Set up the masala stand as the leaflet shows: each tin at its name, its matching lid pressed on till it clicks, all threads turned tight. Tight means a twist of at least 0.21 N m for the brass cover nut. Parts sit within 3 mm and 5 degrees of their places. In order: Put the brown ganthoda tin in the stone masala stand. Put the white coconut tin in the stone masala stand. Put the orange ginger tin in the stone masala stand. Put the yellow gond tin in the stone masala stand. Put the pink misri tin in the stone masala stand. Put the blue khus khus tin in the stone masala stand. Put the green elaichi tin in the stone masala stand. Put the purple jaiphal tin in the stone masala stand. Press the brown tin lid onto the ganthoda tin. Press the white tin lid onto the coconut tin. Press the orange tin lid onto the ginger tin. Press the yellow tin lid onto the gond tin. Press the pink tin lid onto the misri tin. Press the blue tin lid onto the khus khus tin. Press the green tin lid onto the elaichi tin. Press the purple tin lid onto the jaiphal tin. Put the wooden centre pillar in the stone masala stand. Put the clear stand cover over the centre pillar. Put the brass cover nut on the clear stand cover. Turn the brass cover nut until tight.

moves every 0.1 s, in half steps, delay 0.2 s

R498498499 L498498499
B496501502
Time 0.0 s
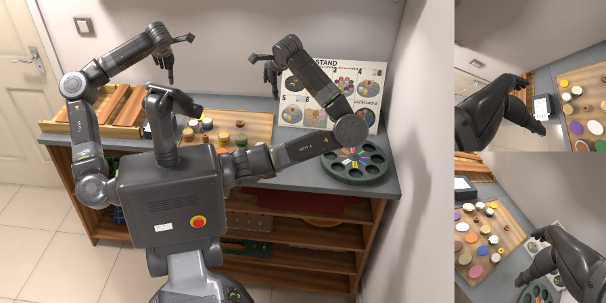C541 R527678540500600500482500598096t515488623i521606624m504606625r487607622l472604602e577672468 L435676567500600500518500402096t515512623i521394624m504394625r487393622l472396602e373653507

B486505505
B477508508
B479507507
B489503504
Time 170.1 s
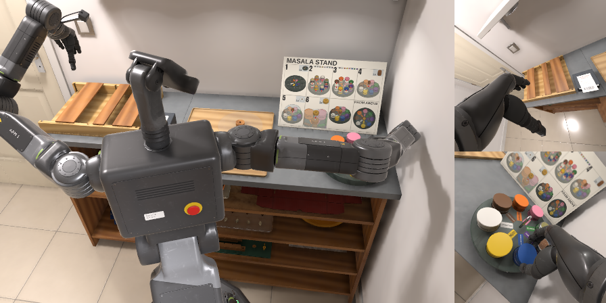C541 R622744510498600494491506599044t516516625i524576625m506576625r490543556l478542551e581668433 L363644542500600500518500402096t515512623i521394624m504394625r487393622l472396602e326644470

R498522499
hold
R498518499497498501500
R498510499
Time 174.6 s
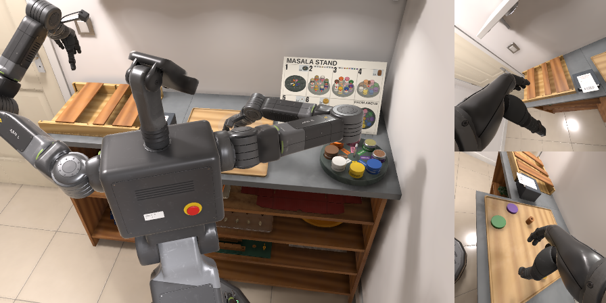C541 R490733533502600497433503574062t515508624i524586626m506585625r490540566l478539560e577673478 L362644543500600500518500402096t515512623i521394624m504394625r487393622l472396602e327644471

R381570489501484503500e415574583
R414554492501490503500
R449534493502494501500
R475518493
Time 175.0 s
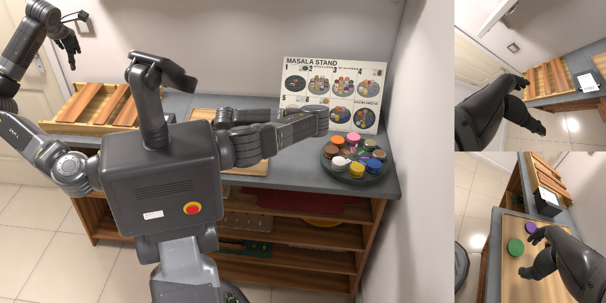C541 R463746532502600498424503565062t515508624i524586626m506585625r490540566l478539560e560687502 L362645543500600500518500402096t515512623i521394624m504394625r487393622l472396602e327643470

R492506497500498500500
hold
hold
hold
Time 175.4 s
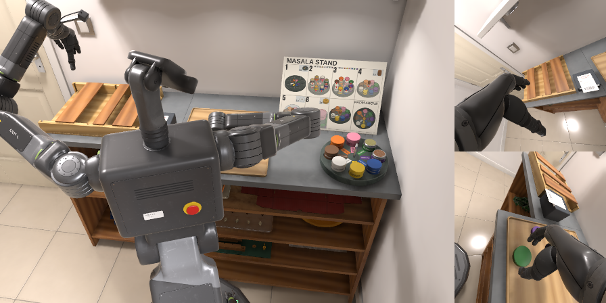C541 R458749531502600498423503563062t515508624i524586626m506585625r490540566l478539560e554692506 L362644543500600500518500402096t515512623i521394624m504394625r487393622l472396602e327643471

hold
hold
R504498495
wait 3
R501504498
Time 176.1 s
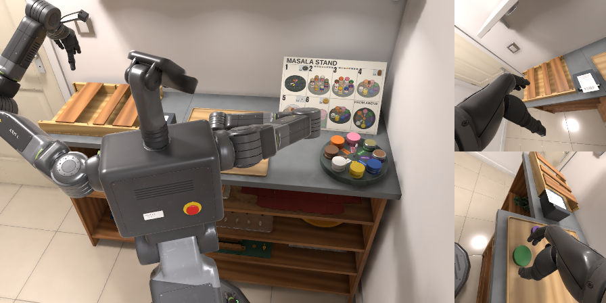C541 R458749531502600498423503563062t515508624i524586626m506585625r490540566l478539560e554692506 L362644543500600500518500402096t515512623i521394624m504394625r487393622l472396602e327644471

R501510498
R501520498
R501528498
R501526498
R499518496
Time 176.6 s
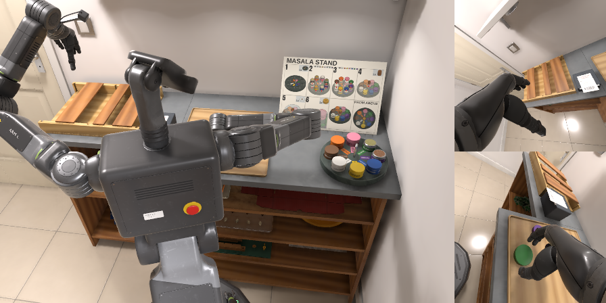C541 R459752531502600498423503563062t515508624i524586626m506585625r490540566l478539560e554694505 L362644543500600500518500402096t515512623i521394624m504394625r487393622l472396602e327644471

R501506498
hold
hold
Rt500505500i500496500m500495500
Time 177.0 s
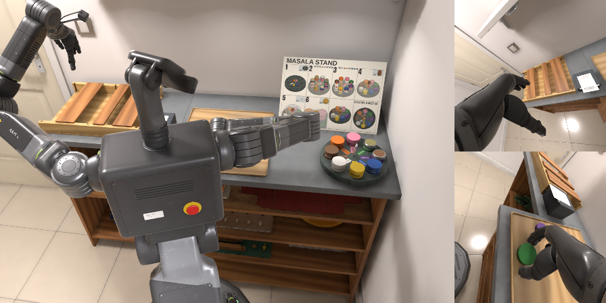C541 R458755531502600498423503563062t515508624i523586626m506585625r490540566l478539560e554695505 L362644543500600500518500402096t515512623i521394624m504394625r487393622l472396602e327644471

hold
Rm500495500
Rt500504500i500496500m500495500
R501500498t500504500i500496500m500495500
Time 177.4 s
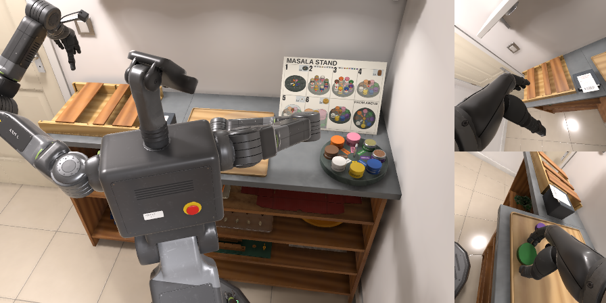C541 R458755531502600498423502563055t515512625i523584626m506581625r490540566l478539560e554695505 L362644543500600500518500402096t515512623i521394624m504394625r487393622l472396602e327644471

Rt500504500i500495500m500495500
Rt500499500m500501500
Ri500495500
Ri500495500
Ri500495500
Ri500494500
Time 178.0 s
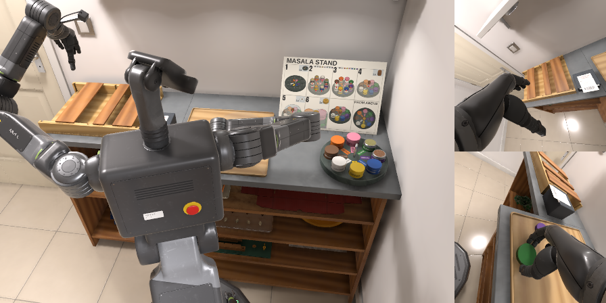C541 R458755531502600498423502563051t515513625i524579626m506579625r490540566l478539560e554695505 L362644543500600500518500402096t515512623i521394624m504394625r487393622l472396602e327644471

Rt500508499i500496499m500496499
Rt502525495i499489497m500489497r500500498l501500498
Rt503539489i498482496m500482495r500500497
R504496499t504541487i498479495m500481494r500500497l501500497
R511490499500502500500t504542486i498477494m500480493r500500497
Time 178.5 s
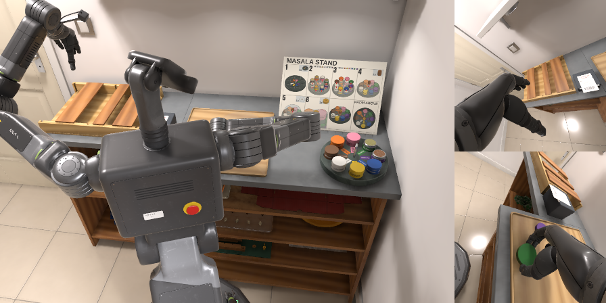C541 R458755531502600498423503563046t515515624i524576625m506577625r490540566l479539559e554695505 L362644543500600500518500402096t515512623i521394624m504394625r487393622l472396602e327644471

R533472503500508500500i497476494r500500497l501500497
R568446506500514500500m499480494r500500497
R606420511500520500500i497477495r500500497l500500498
R642402513500526500500r500501497l500500498
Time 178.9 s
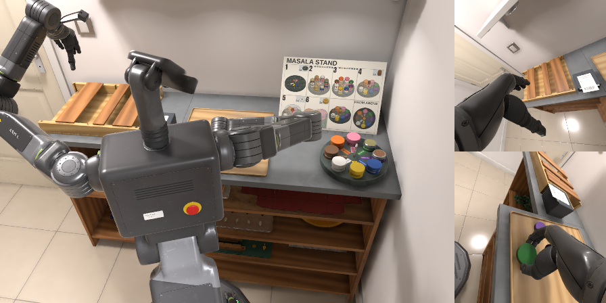C541 R462753531502600498425503566044t515516624i524576625m507575624r490540561l479539555e559691502 L362644543500600500518500402096t515512623i521394624m504394625r487393622l472396602e327644471

R659406512500530500500
R667424513500532500500t505543485r500501498l500501498
R669450514499532497500
R669474514499532497500
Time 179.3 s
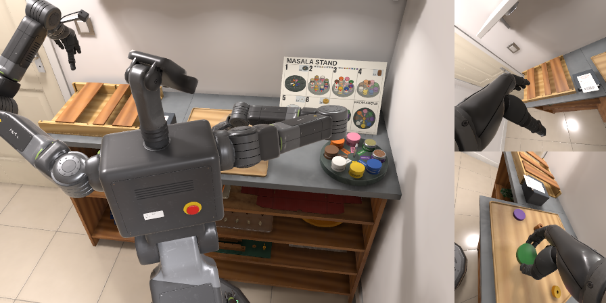C541 R485738534502600498435503576044t515516624i524575625m506575625r490540558l479539553e572678487 L362644543500600500518500402096t515512623i521394624m504394625r487393622l472396602e327644471

R665492512498532499500r499501499l500501499
R667498513498532499500e513454401
R668498511498532499500e506464415
R666498510501532498500i497477494r500502499l500501500e501472429
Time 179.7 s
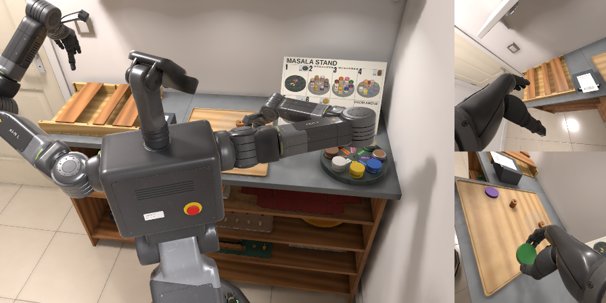C541 R521731536501600497455503589044t515516624i524575626m506575625r490541557l478541551e582662458 L362644543500600500518500402096t515512623i521394624m504394625r487393622l472396602e327644471

R668498509501534498500e499474442
R669500507499534497500e498482457
R667498507498532499500e498492474
R667498507498532499500e500500483
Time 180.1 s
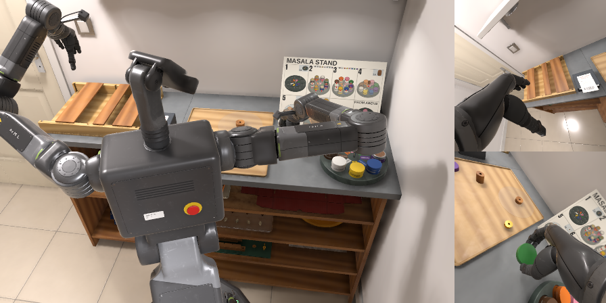C541 R549731538501600496473504596044t515516624i524575625m506575625r490543556l478542551e582658448 L363644543500600500518500402096t515512623i521394624m504394625r487393622l472396602e327644471

R668498505499532497500
R666498504501534498500
R664498503501532498500
R660498502499532497500
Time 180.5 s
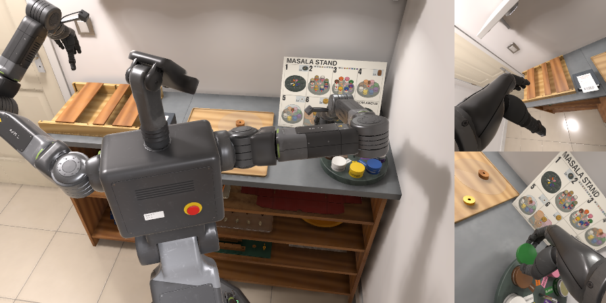C541 R581732540500600495494505600044t515516624i524575625m506575625r490543556l478542551e582658444 L363644543500600500518500402096t515512623i521394624m504394625r487393622l472396602e327644471

R645496503499528497500
R626498501498526499500
R597504501500520500500
R565516501499514497500
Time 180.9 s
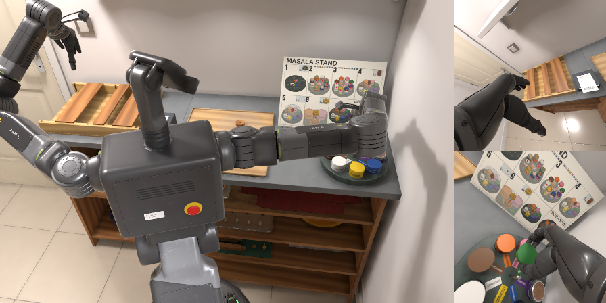C541 R612732540499600495514505599044t515516624i524575625m506575625r490543556l478542551e582661450 L363644543500600500518500402096t515512623i521394624m504394625r487393622l472396602e327644470

R535526502499508497500
R515532501
R504528499
R498518499
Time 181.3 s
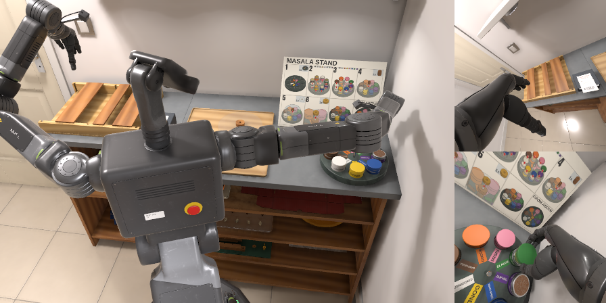C541 R627735540498600494525506597044t515516624i524575625m506575625r490543556l478542551e582665458 L363644543500600500518500402096t515512623i521394624m504394625r487393622l472396602e326644470

R498508499
hold
hold
hold
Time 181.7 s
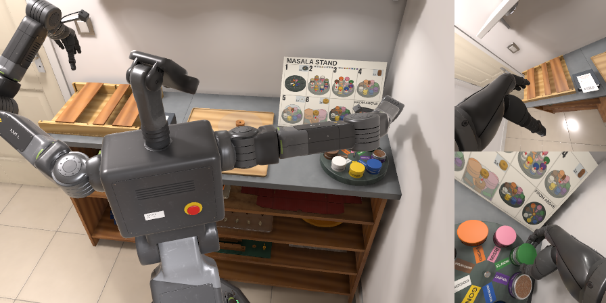C541 R628739540499600494525506597044t515516624i524575625m506575625r490543556l478542551e582665459 L363644543500600500518500402096t515512623i521394624m504394625r487393622l472396602e326644470

hold
hold
R496496501
R494496500
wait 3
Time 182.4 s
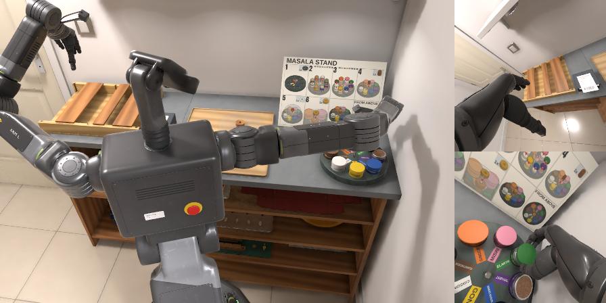C541 R627739540499600494525506597044t515516624i524575625m506575625r490543556l478542551e582665459 L363644543500600500518500402096t515512623i521394624m504394625r487393622l472396602e326644470

R497498501
Rt506543485
hold
R498496499
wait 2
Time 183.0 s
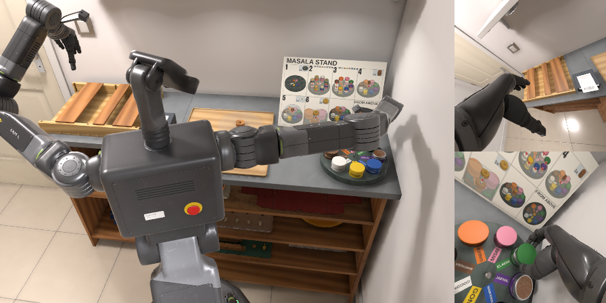C541 R627739541499600494525506597044t516516624i524575625m506575625r490543556l478542551e582665459 L363644543500600500518500402096t515512623i521394624m504394625r487393622l472396602e326644470

R498502499501500504500
R500508500500500506500
R500512500500500506500
R500514500
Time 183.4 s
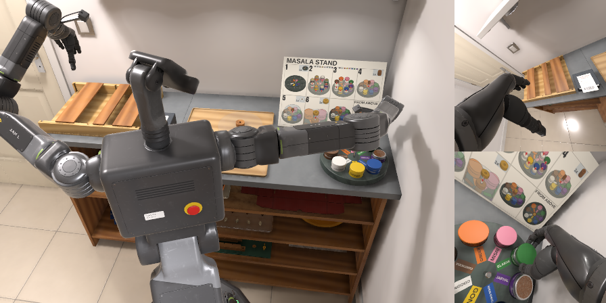C541 R627739540497600494525506597044t517516624i524575625m506575625r490543556l478542551e582665459 L363644543500600500518500402096t515512623i521394624m504394625r487393622l472396602e326644470

R498514499
R498516499
R498516499t503543485
R498518499
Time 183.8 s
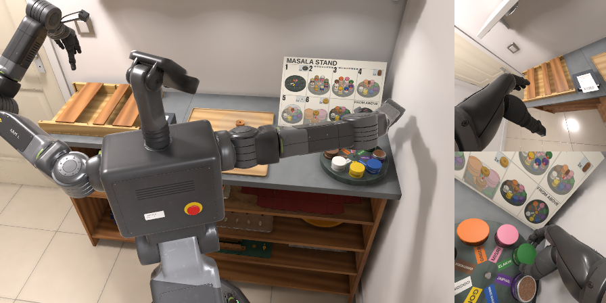C541 R627743541495600494524507597044t517516624i524575625m506575625r490543556l478542551e582666461 L363644543500600500518500402096t515512623i521394624m504394625r487393622l472396602e326644470

R498518499
R498520499
R498520499
hold
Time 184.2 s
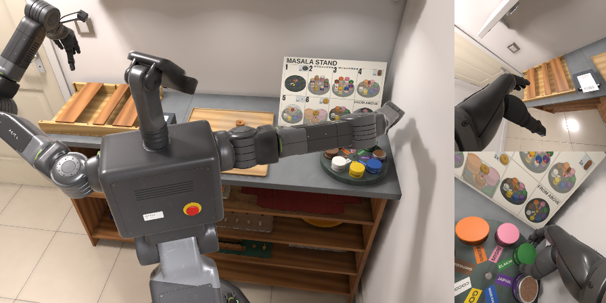C541 R627744541495600495525506597044t516516624i524575625m506574624r490543556l478542551e581667463 L362644542500600500518500402096t515512623i521394624m504394625r487393622l472396602e326644470

R496510499
R496498499
R498490499
R498484499
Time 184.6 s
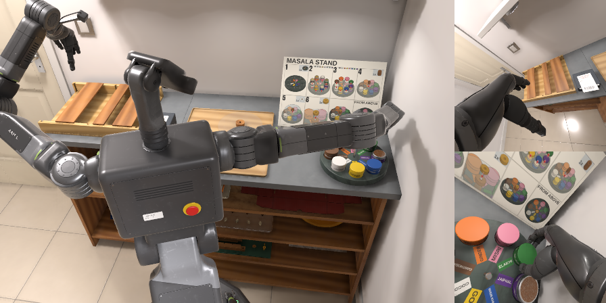C541 R627744540496600495525506597044t516516624i524575625m506574624r490543556l478542551e581667463 L362644542500600500518500402096t515512623i521394624m504394625r487393622l472396602e327644471

hold
R496486499
R496492499
hold
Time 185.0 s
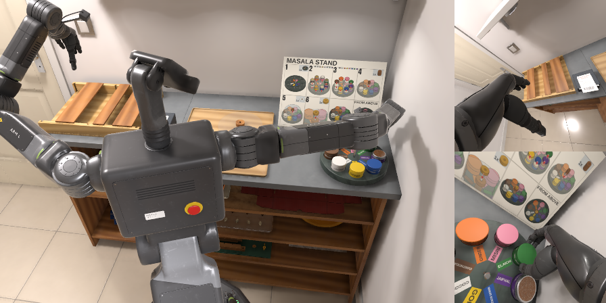C541 R627742540495600494524507597044t516516624i524575625m506575625r490543556l478542551e582666461 L363644543500600500518500402096t515512623i521394624m504394625r487393622l472396602e326644470

hold
hold
R498502499t501523495i499489498m500490497
R498506499t500499500i500499500m500499500
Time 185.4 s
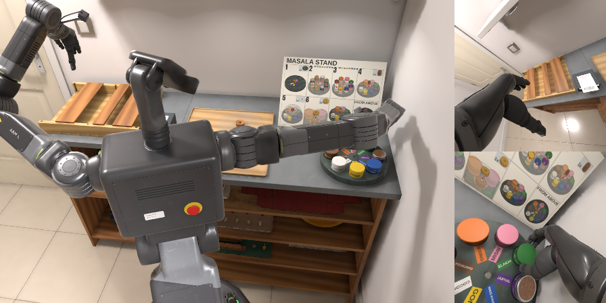C541 R627742540495600494525507597044t516516624i524575625m506575625r490543556l478542551e582666461 L363644543500600500518500402096t515512623i521394624m504394625r487393622l472396602e326644470

R496508499i500501500m500501500
Rt500499500i500502500m500502500
Rt500500499i500502500m500502500
Rt500499500i500503500m500502500
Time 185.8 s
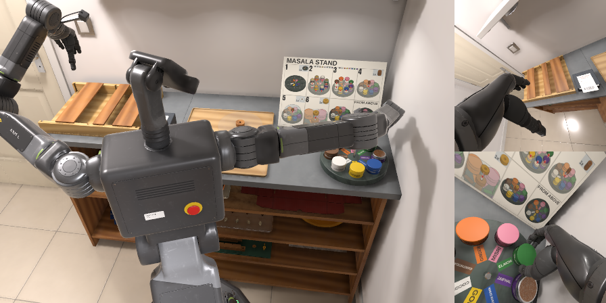C541 R627744540495600494525507597049t516513624i524577626m506576625r490543556l478542551e582667462 L363644543500600500518500402096t515512623i521394624m504394625r487393622l472396602e326644470

R498490499t500493500i500508500m500508500r500498504l501498502
R496480501t499493500m500509500r500499503l500499502
R487458502t499497500i499504500m501506500r500498507l500498505
R470440502r500499505l500500504
R434436503r500500504l500500502
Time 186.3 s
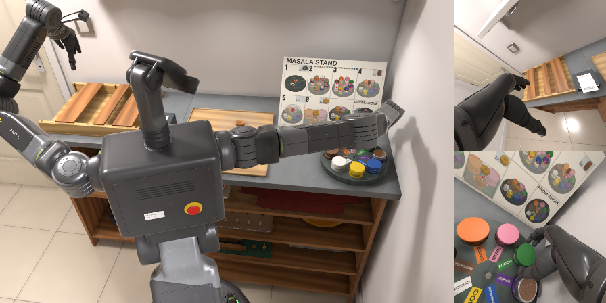C541 R627742540495600494525507597063t516507624i524585626m506585625r490542559l478541553e582666460 L363644543500600500518500402096t515512623i521394624m504394625r487393622l472396602e326644470

R397448505t500501500r500500502l501500502e503474442
R358470506500498500500r500500502l500500502
R338486510l500500502
R325498512500496500500r500499501
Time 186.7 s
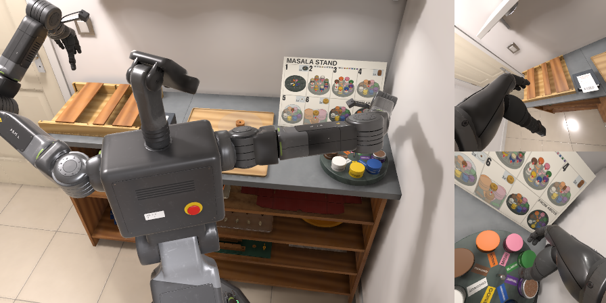C541 R617733541496600494525507597063t515507624i523585626m507586625r490541564l478540557e582662452 L363644543500600500518500402096t515512623i521394624m504394625r487393622l472396602e326644470

R322498513r500499501
R321500510500496500500l501499501e500502513
R321500510502498501500e502516526
R325498512502498501500
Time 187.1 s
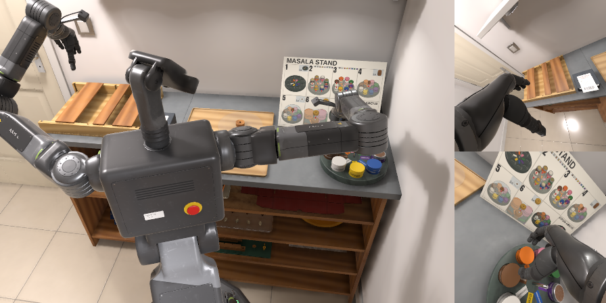C541 R581731543497600494523506597063t515508624i523585626m507586625r490540566l478540559e582657448 L362644543500600500518500402096t515512623i521394624m504394625r487393622l472396602e326643470

R325498512502498501500
R325498510
R323500511500498500500
R323498511501498498500
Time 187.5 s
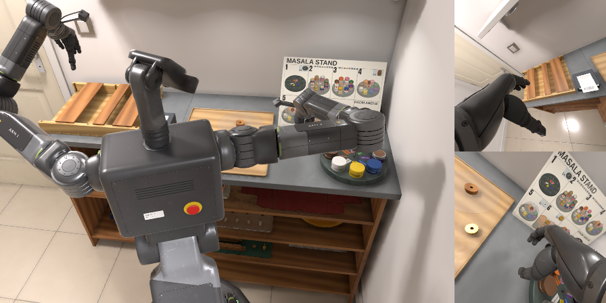C541 R548731545497600496521505598063t515508624i523585626m507586625r490540566l479539559e582662459 L363644543500600500518500402096t515512623i521394624m504394625r487393622l472396602e326643470

R325498510501498498500
R323498509
R323498509500498500500
R323500509501496498500e393560651
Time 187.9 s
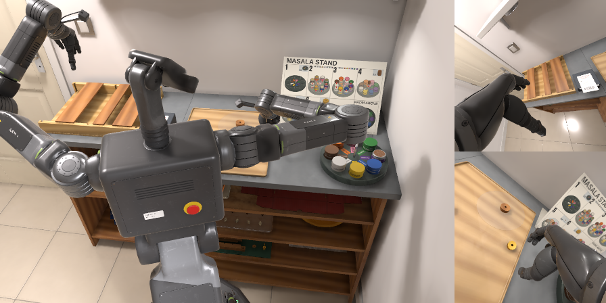C541 R519731547498600496520504598063t515508624i523585626m507586625r490540566l479539559e578671476 L362644543500600500518500402096t515512623i521394624m504394625r487393622l472396602e326643470

R323504509
R327518510
R326536508500498500500
R337558506503496499500e349556575
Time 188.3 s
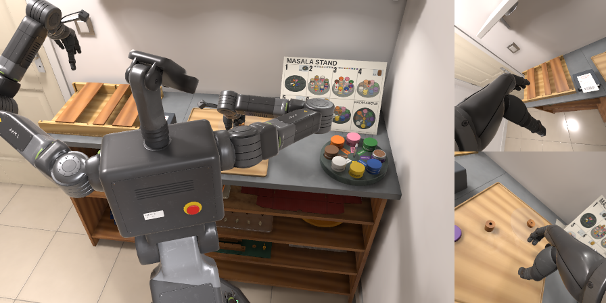C541 R486731549499600497519503598063t515508624i523585626m507586625r490540566l479539559e559683505 L362644543500600500518500402096t515512623i521394624m504394625r487393622l472396602e327644471

R353570502e360552551
R387566503e388542529
R417554501e419534514
R453534501
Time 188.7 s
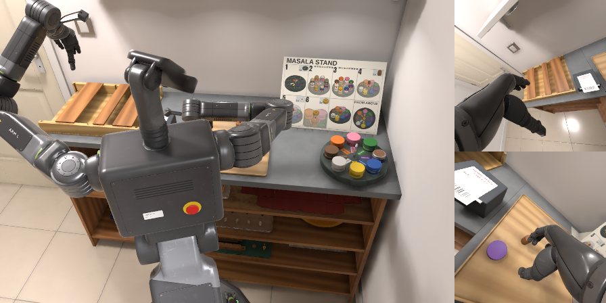C541 R455741551500600497517503598063t515508624i523585626m507586625r490540566l479539559e530694521 L362644543500600500518500402096t515512623i521394624m504394625r487393622l472396602e327643470

R477518500
R494506500
hold
hold
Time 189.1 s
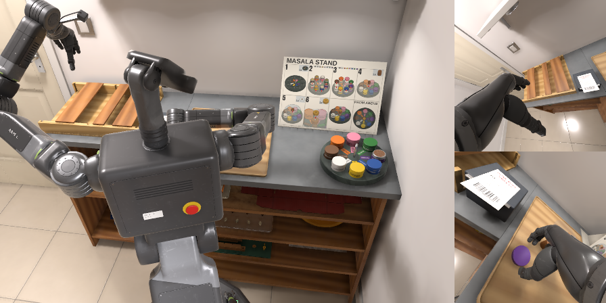C541 R442749551500600497517502599063t515508624i523585626m507586625r490540566l479539559e518699523 L362644543500600500518500402096t515512623i521394624m504394625r487393622l472396602e326643470

hold
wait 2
R505498498
R507498498
hold
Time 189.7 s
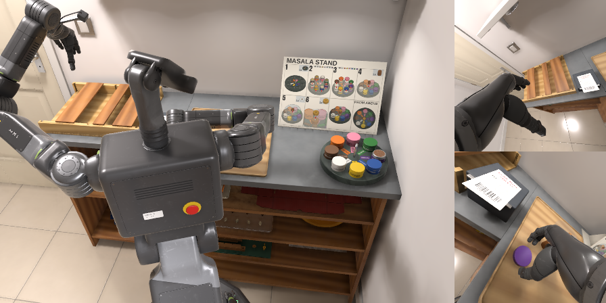C541 R443749551500600498517502599063t515508624i523585626m507586625r490540566l479539559e518699522 L362644543500600500518500402096t515512623i521394624m504394625r487393622l472396602e327643470

hold
hold
R501504498
R500510500
R500522500
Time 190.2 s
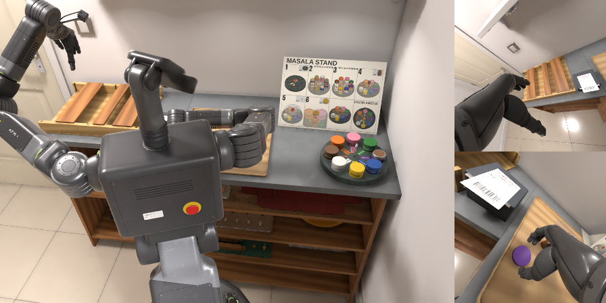C541 R443749551500600498517502599063t515508624i523585626m507586625r490540566l479539559e518699522 L362644543500600500518500402096t515512623i521394624m504394625r487393622l472396602e327643470

R501528498
R501526496
R501516498
hold
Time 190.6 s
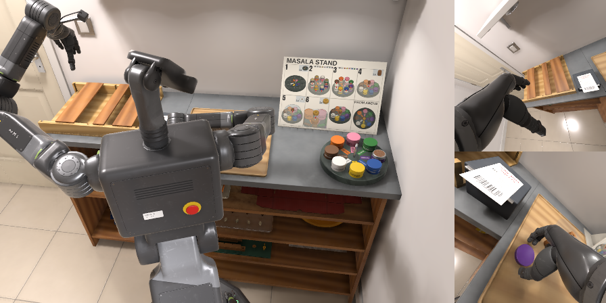C541 R443754551500600497517503599063t515508624i523585626m507586625r490540566l479539559e518701521 L362644543500600500518500402096t515512623i521394624m504394625r487393622l472396602e327643470

R503502499
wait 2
Rt500506500i500496500m500495500
hold
Rt500505500i500495500m500495500
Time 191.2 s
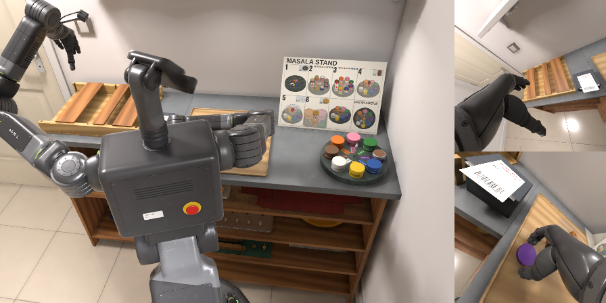C541 R443755551500600498517502599062t515508624i523585626m507585625r490540566l479539559e518702521 L362644543500600500518500402096t515512623i521394624m504394625r487393622l472396602e327643470

Rt500504500i500495500m500495500
Rt500504500m500495500
Ri500495500m500495500
Rt499499500i500495500m500501500
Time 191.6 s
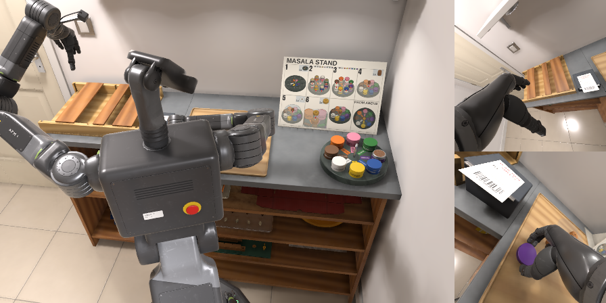C541 R443755551500600498517502599052t515514624i524582626m507580625r490540566l479539559e518702521 L362644543500600500518500402096t515512623i521394624m504394625r487393622l472396602e327643470

Ri500495500
Ri500495500
Rt500501500i500499500
Rt501517498i499493499m499492499r500501499l500500499
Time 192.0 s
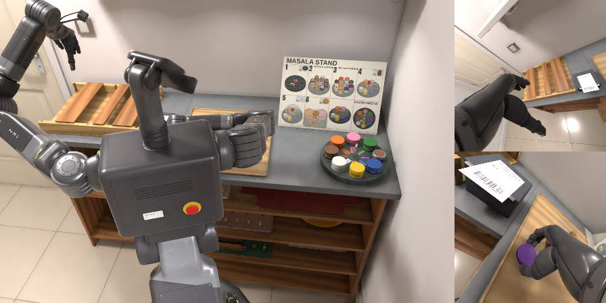C541 R443755551500600498517502599051t515513624i524578626m507579625r490540566l479539559e518702521 L362644543500600500518500402096t515512623i521394624m504394625r487393622l472396602e327643470

Rt503533493i499485497m499484496r500500497l500500497
Rt504542486i498478494m499480493l501500497
Ri498478495r500500497
R505496498t504541485i497476494m500479493r500500497l501501498
